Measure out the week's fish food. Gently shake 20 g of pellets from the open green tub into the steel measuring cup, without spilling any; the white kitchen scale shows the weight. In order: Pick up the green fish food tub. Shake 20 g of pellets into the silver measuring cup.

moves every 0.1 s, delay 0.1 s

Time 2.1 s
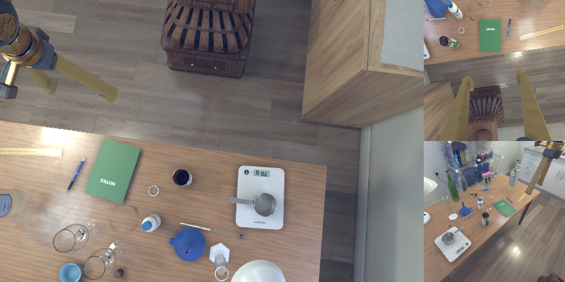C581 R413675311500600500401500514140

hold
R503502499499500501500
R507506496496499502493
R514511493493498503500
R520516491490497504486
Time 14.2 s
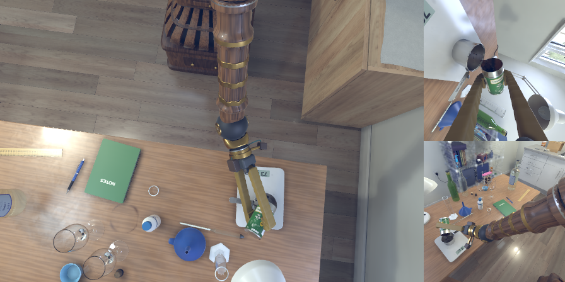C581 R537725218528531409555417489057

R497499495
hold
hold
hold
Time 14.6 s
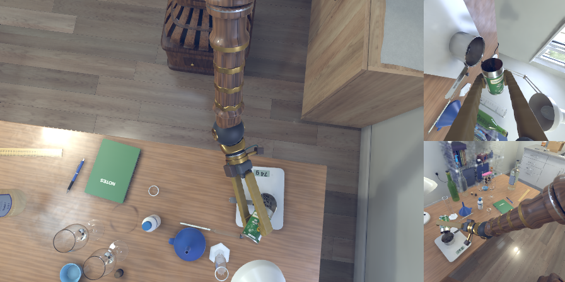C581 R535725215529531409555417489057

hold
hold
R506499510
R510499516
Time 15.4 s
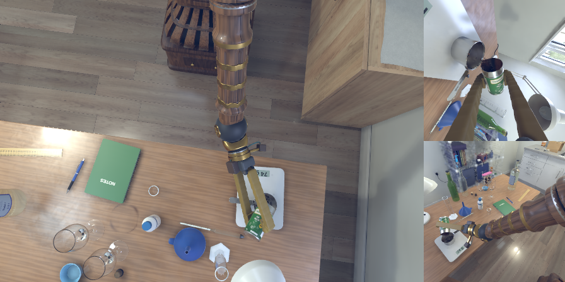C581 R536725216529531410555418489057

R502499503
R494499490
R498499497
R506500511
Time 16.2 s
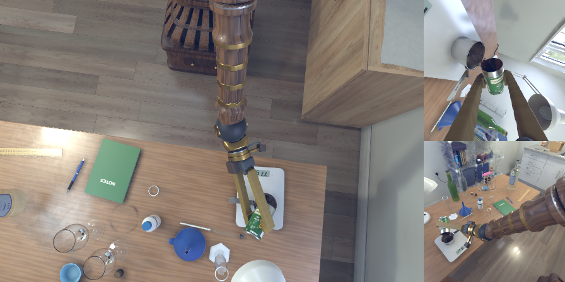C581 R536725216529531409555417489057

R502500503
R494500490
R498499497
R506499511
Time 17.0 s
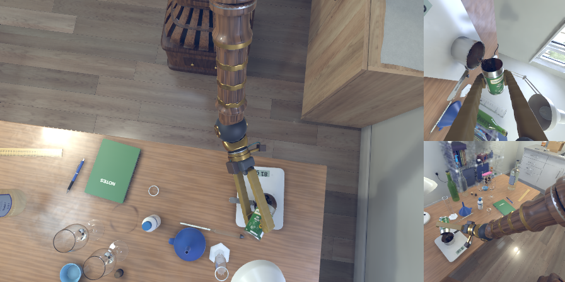C581 R536725216529531409555418489057

R500499500
hold
hold
hold
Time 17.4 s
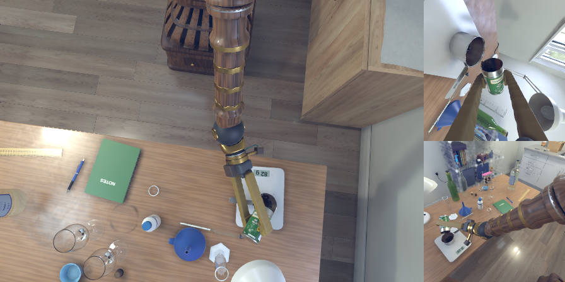C581 R535725215529531409555417489057

hold
hold
R506499510
R511499516
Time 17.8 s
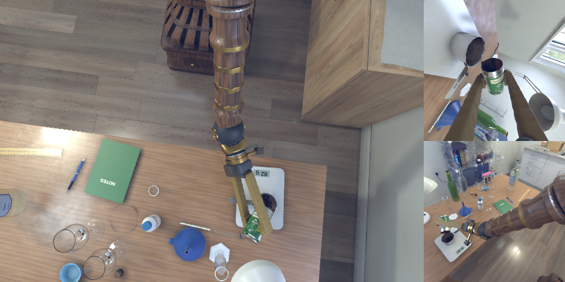C581 R535725215529531409555417489056

R503499504
R493500490
R497500497
R507500510
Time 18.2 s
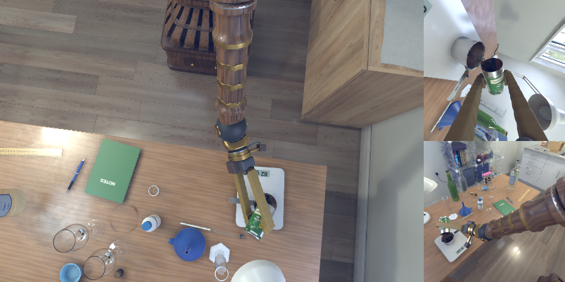C581 R535725216529531410555417489057

R502499503
R492499489
R491499487
hold
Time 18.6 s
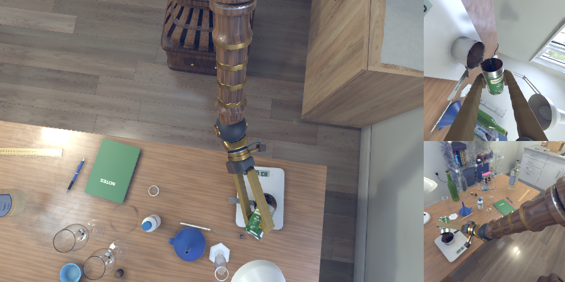C581 R536725216529531409555417489057

hold
hold
hold
hold
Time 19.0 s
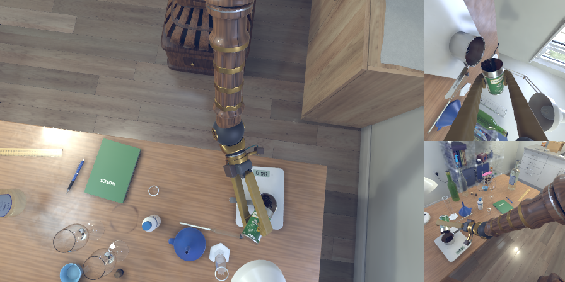C581 R535725215529531409555417489057

R501500502
R506500510
R510499515
R503499503
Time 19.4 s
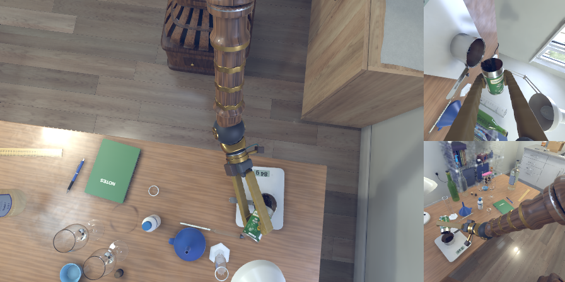C581 R536725216529531409555417489057

R494500490
R497500497
R506499511
R502499503
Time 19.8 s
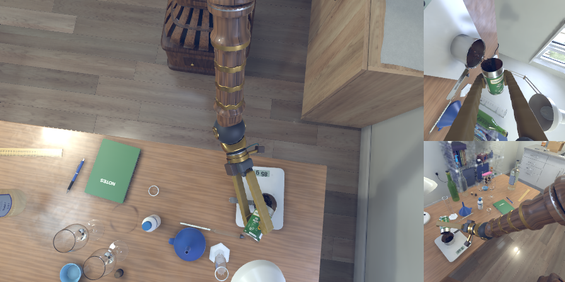C581 R536725216529531410555417489057

R493500488
R491499487
hold
hold
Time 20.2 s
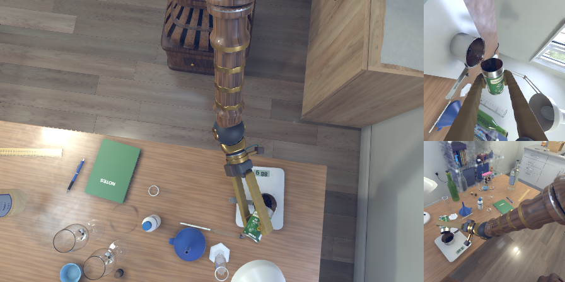C581 R535725215529531410555417489057

hold
hold
hold
hold
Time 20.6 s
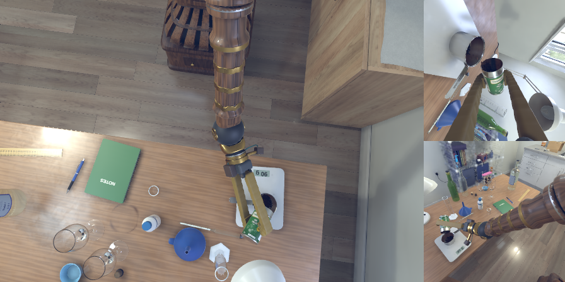C581 R535725215529531409555417489056

hold
hold
hold
hold
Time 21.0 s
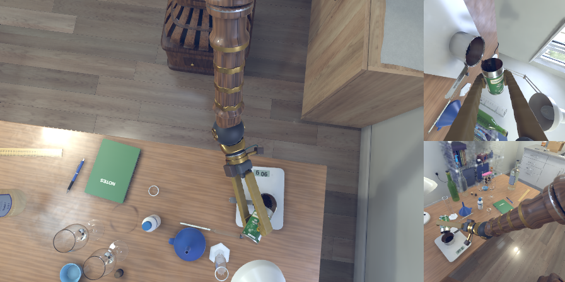C581 R535725215529531409555417489056

hold
hold
R499500500501501498500
R498501500502503495500
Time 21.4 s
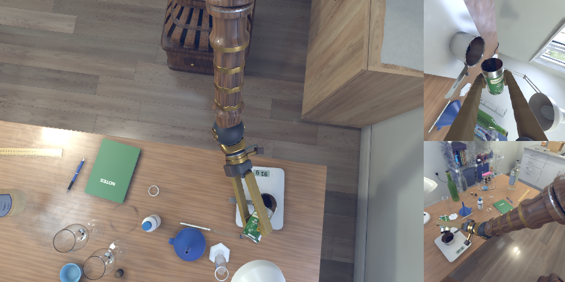C581 R535725215529531409555417489056

R497501500504505492500
R496501500505506490500
R495500501506507488500
R495500502506509486500
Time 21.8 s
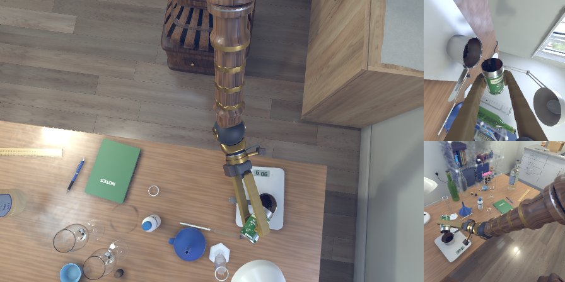C581 R533726215526533409543412480056

R495499502506510484500
R495498503506510484500
R496496504506509485500
R497495505505509485500
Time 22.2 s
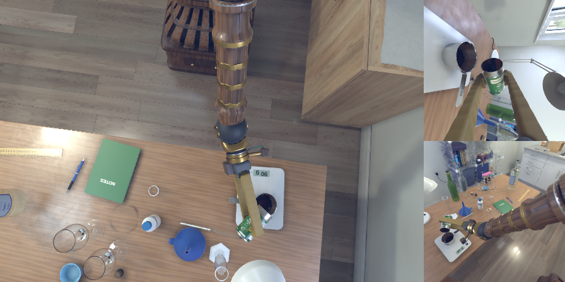C581 R531726216522535409521407469057

R497496505505510485500
R496496505505510485500
R496496505505510485500
R497495505505510485500
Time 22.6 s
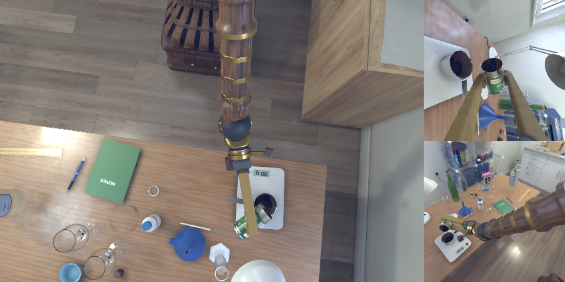C581 R530724218517538409494408461057

R497495505505510485500
R495495506504510484500
R491496508504510484500
R487496510504511485500
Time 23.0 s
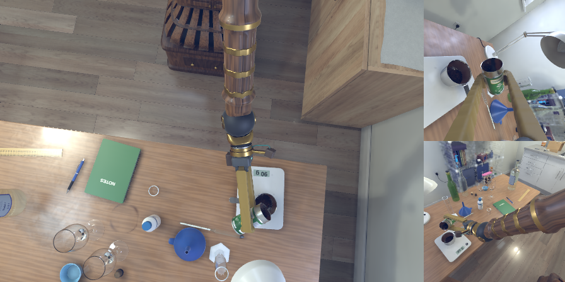C581 R528722220513540409463417458057

R482496513504511485500
R477496516503511485500
R473498518503511485500
R471499519503511485500
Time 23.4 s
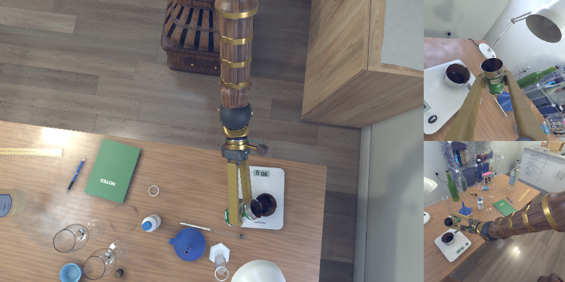C581 R521721225508542410442428461057

R469500520503511485500
R467501520503511485500
R465503521503511485500
R465504521502512485500
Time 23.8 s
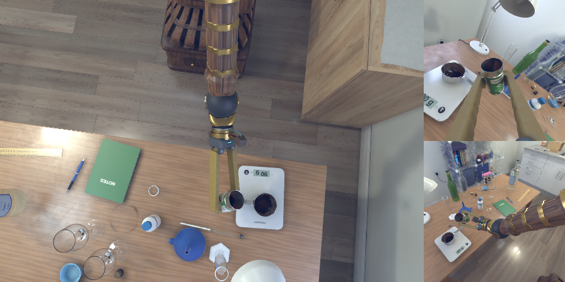C581 R507721234504545411422446470057

R465505520502512485500
R466508520502512486500
R467510518502512486500
R469512517502512485500
